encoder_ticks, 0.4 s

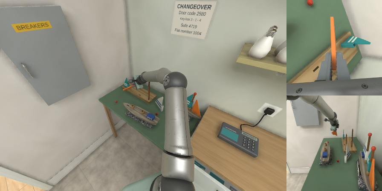R joints 27 54 29 73 11 21 55, 808 -49 1018, 63 29 -72, 74 6 67, 7. Torso joints 589. Head -19 41. Camera 12 123 1608, 71 -24 -66, -32 -95 0
2355,2666,2383,2881,2170,2291,2668,7,589,1836,2517

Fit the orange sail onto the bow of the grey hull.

2407,2627,2476,2945,1993,2331,2418,0,588,1835,2518
